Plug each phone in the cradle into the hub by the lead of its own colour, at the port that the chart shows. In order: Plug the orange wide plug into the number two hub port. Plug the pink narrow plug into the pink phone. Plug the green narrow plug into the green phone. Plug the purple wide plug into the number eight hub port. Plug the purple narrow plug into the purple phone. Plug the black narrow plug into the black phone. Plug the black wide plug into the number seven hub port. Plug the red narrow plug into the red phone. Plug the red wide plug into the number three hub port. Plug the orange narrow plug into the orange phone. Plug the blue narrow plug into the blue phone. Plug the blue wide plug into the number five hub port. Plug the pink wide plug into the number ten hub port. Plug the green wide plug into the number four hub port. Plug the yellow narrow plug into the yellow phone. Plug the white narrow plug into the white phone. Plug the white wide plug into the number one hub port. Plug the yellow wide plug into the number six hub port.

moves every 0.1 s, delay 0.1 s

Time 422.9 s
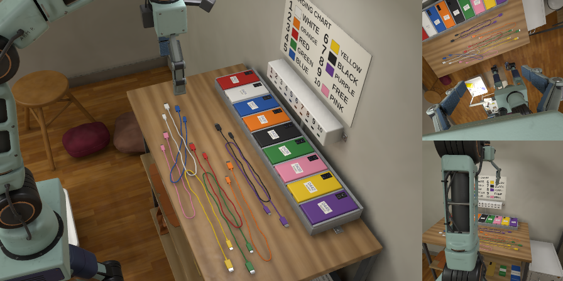C545 R474648451499600500527500404138e402605410

hold
B501503500
B503509500
B505517500
B506524500
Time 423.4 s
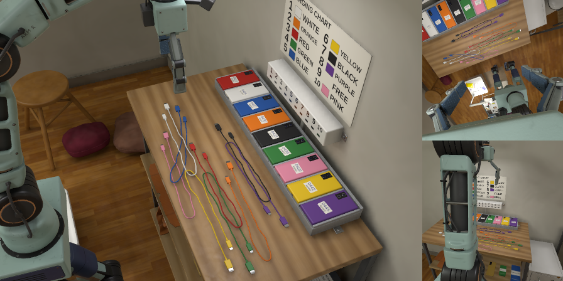C545 R475648453499600501527501404138e402605411

B507528501
B508528501
B507524500
B505518500
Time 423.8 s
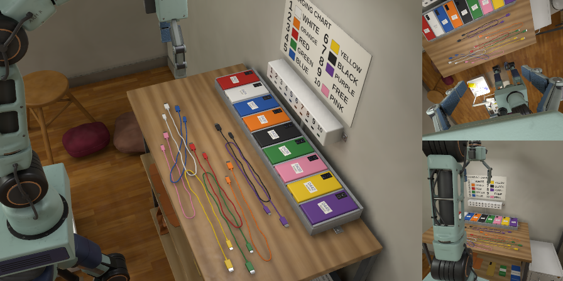C545 R474648466500600500527500404138e402605423

B503510500
hold
hold
B500500500
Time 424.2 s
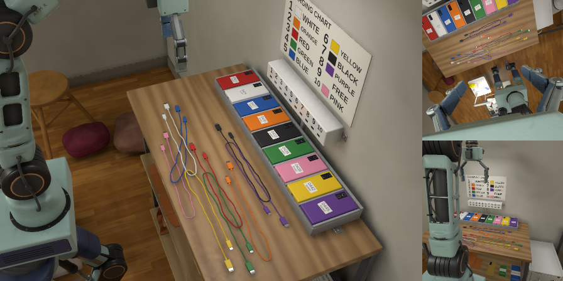C545 R475648470499600500527500404138e402605429

B501503500
B501504500
B501505500
B501505500
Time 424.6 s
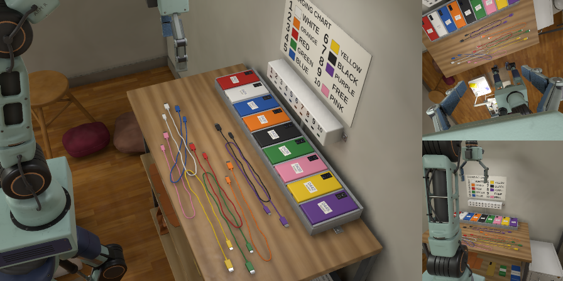C545 R475648471499600500527500404138e402605429

B502506500
B502507501
B502508501
B502508500
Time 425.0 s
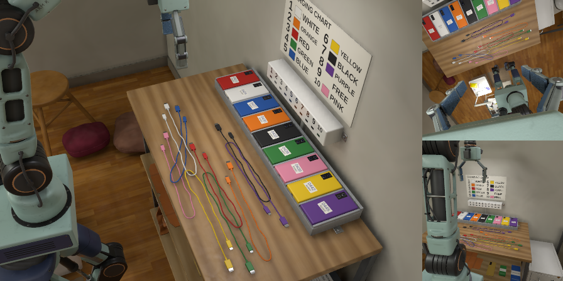C545 R474648474499600500527500404138e402605432

B503508500
B503509500
B503509500
B502510500
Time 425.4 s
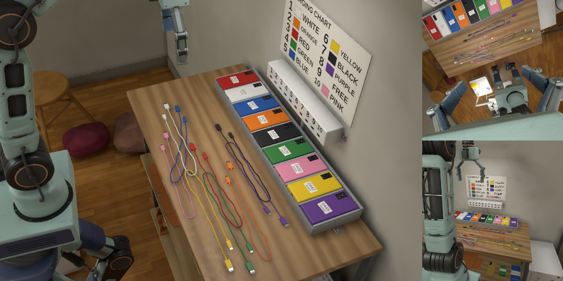C545 R475648478499600500527500404138e402605436

B502510500
B503510500
B503510500
B503510500
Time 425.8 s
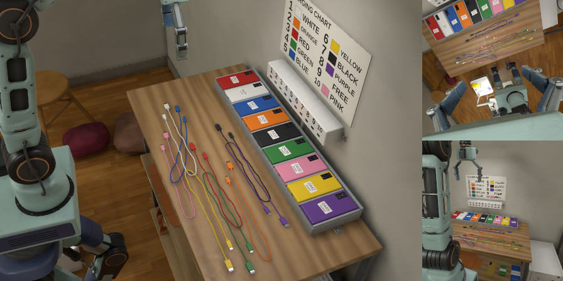C545 R474648482500600500527500404138e402605440

B503510500
B503510500
B503510500
B503510500
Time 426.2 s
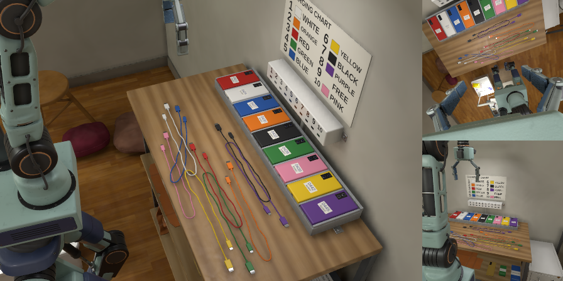C545 R475648487499600500527500404138e402605445

B502510501
B502509501
B502508500
B503507500
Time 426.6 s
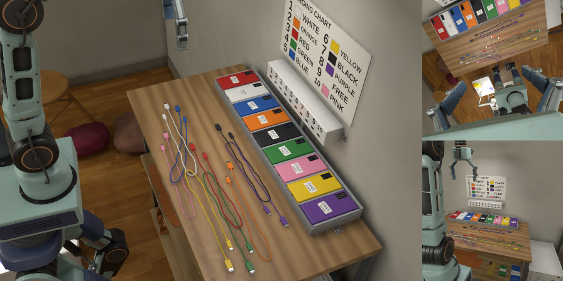C545 R474648492500600500528500404138e402605450

B502507500
B502507500
B501506500
B501505500
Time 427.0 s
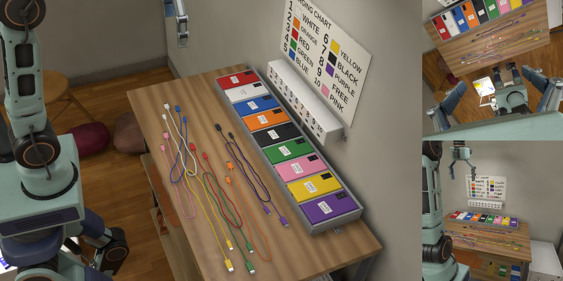C545 R474648494499600500528500404138e402605453

B501504500
B501503500
B501502500
B501502500
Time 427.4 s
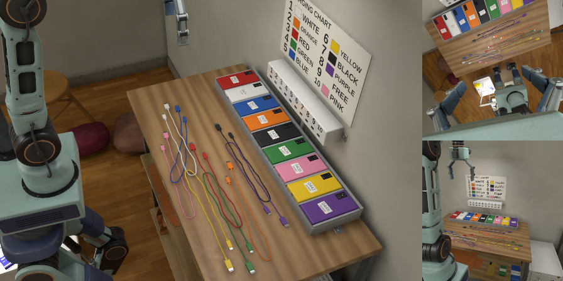C545 R474648497499600500528500404138e402605455

hold
hold
hold
hold
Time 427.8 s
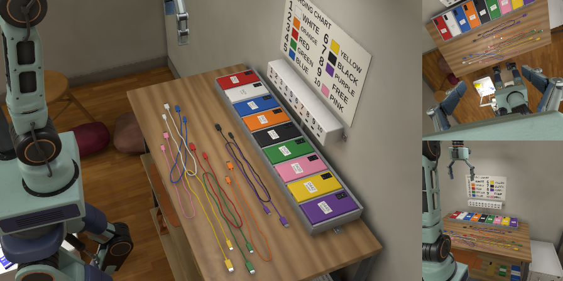C545 R474648497499600500528500404138e402605455

hold
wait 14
R500496500e500496500
R500488500e500488500
R500480500e500481500
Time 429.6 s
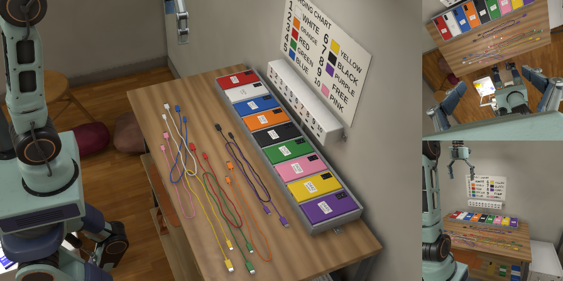C545 R474646497499600500528500404138e402604455

R500476500e501479501
R500474500e502479501
R500478500e501480500
R500483500e499479499
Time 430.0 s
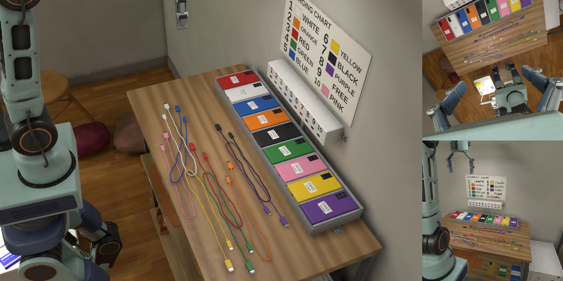C545 R474637497500600500528500404138e402596456

R500491500e498484499
hold
hold
R500500500
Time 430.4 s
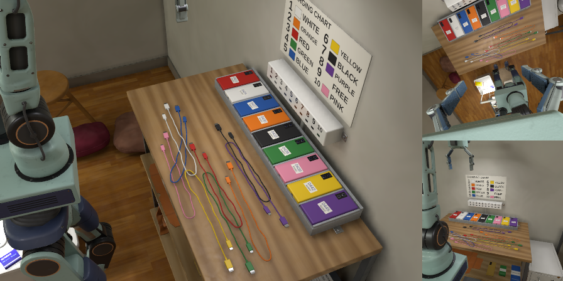C545 R474632497499600500528500404138e402589455

hold
R500500500500500500460
R502508500500499500460
R506519501500498500460
R510532501500495499460
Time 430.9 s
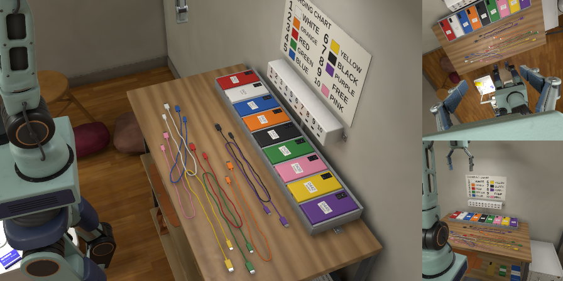C545 R475634497500600500528500404126e402589455

R513543501500490499460
R515552501501484498460
R517559502501480498460
R517562502501476497460
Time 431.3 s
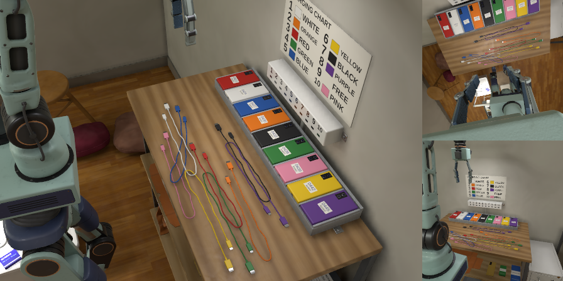C545 R480652497501600501542500409070e402590455

R518562503502474497468
R518563502503471497500
R518562502503470497500
R518561502503470497500
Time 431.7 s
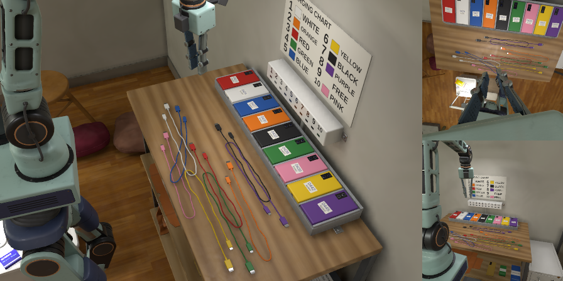C545 R487679498503600504573501432023e408591457

R518563503503469497500
R518564502503469498500
R518562502504470498500
R518564502504471499500
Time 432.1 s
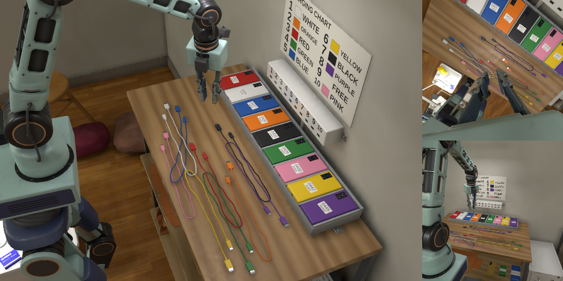C545 R495706499502599510596501471023e422596460

R518562502503473499500
R517561502503476499500
R516555502503481499500
R513547502502485499500
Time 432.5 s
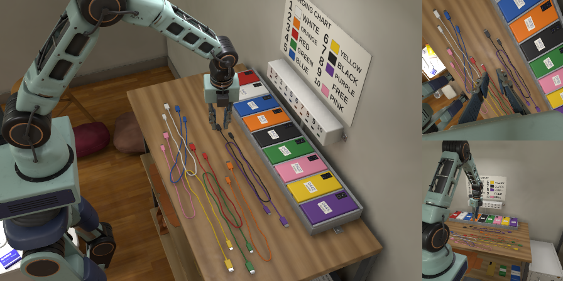C545 R503734500497599515599501512023e443609460

R510540502502489499500
R507531501501493499500
R504522500
R501512501500499500500
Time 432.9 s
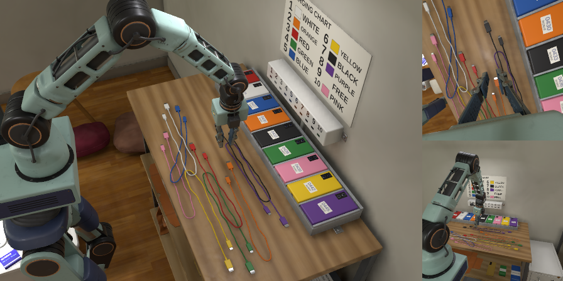C545 R507752500495598517596500529023e455621459

hold
R500500500
hold
hold
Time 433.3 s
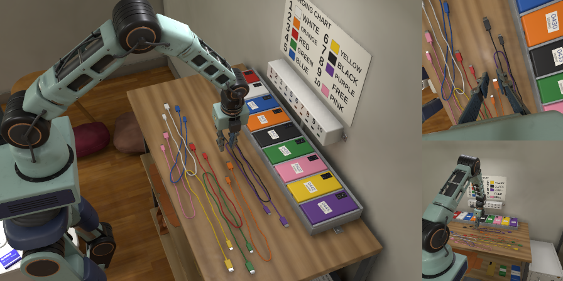C545 R507755501494598517595501530023e457623459

R502505492
R505512481500500499500
R506516473
R506516472
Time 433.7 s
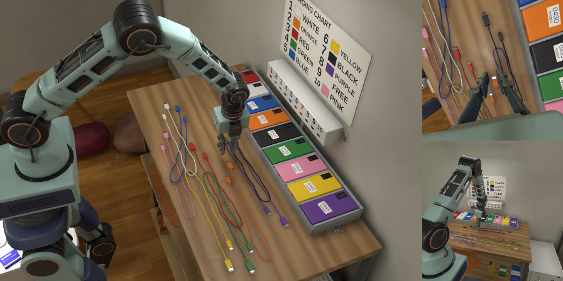C545 R508757497495598517595500530023e458624458

R504516481500501500500
R502517492
R501512499
R500504501
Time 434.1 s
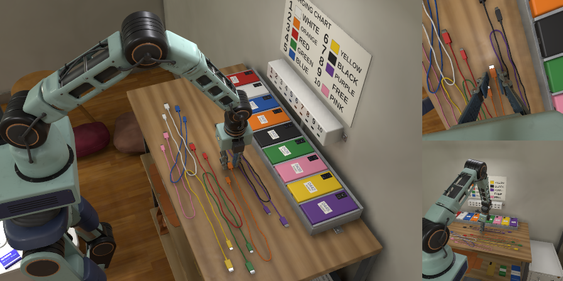C545 R510765489495598517596500529023e462628453

hold
hold
R500501500500500500476
hold
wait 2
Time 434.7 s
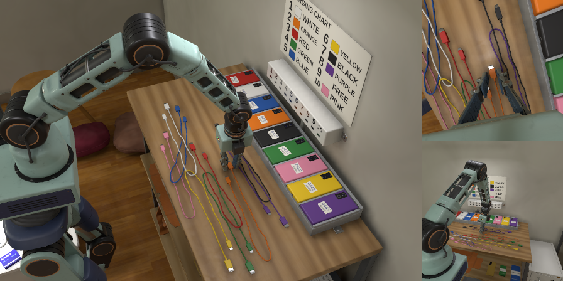C545 R510765489495599517596500529023e462629453

hold
hold
hold
hold
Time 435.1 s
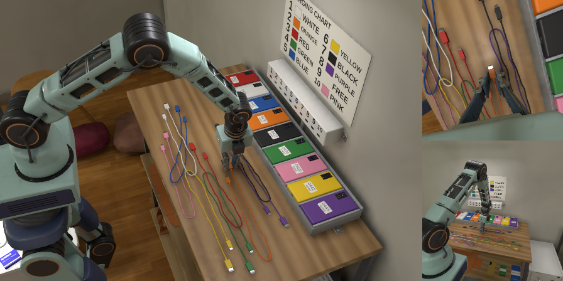C545 R510766489495598517596500529015e462629453

R500490500
R500478501500501500500
R502467507500508500500
R505462514500515500500
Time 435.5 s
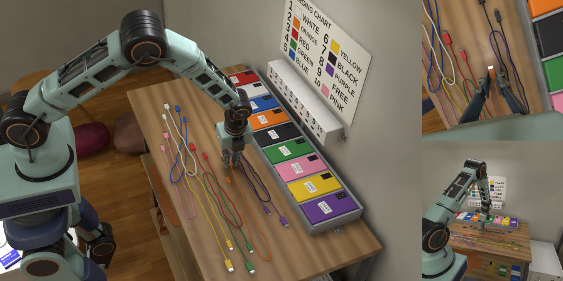C545 R510761489496598517596499528015e460626453

R510461526500524500500
R514462538501531501500e482485531
R515467545501535501500
R517471547501537500500
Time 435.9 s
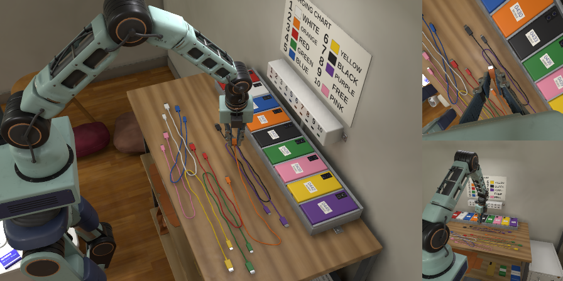C545 R514745499501598518600500494015e452618461

R517474546501538499500
R517473547501539499500
R517473547501538499500
R518474548501537499500
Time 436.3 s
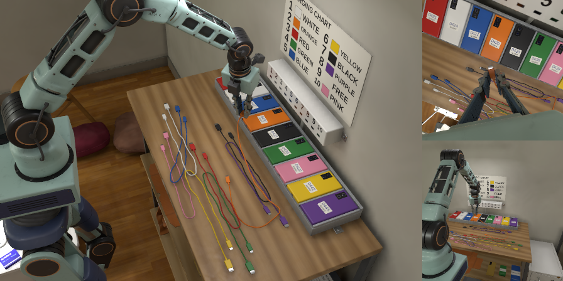C545 R521732519510598515581501442015e446617478

R519480544501531499500
R520488538501525499500
R523499526501517499500
R524508515501510499500
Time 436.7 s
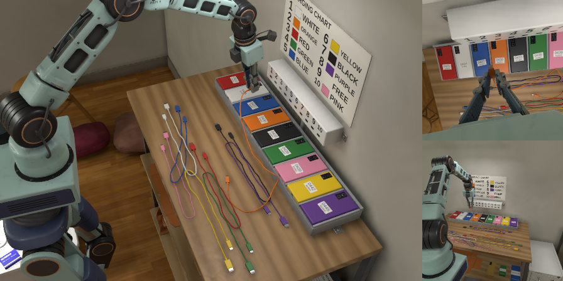C545 R529723539517598509545501411015e444626493

R521508508501505499500
R516503506
R509500503
hold
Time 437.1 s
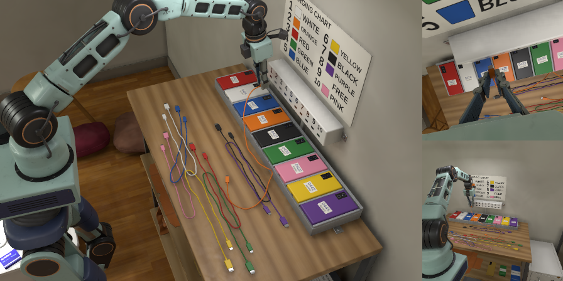C545 R538726543518598508536501407015e450638497

hold
hold
R504500502
R508500503
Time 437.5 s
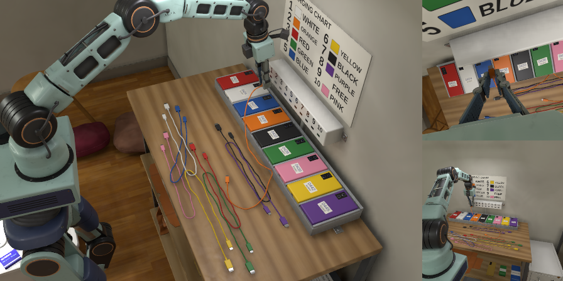C545 R539726544519598508536501407015e451638496

R510501503
R508500503
R507500503
R507499503
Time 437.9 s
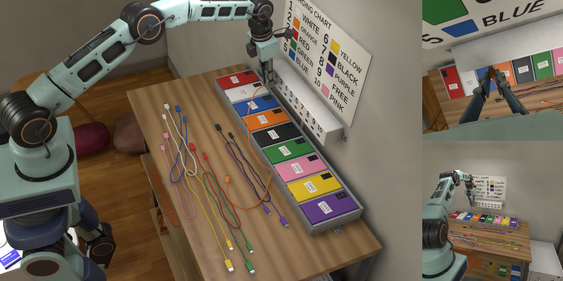C545 R542726545518598508536501407015e454644497

R509499503
R510499504
hold
hold
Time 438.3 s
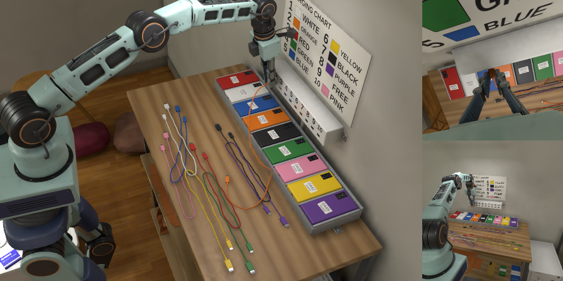C545 R544726546516598507536501407015e457650497

R502499501
R498499499
hold
R498499499
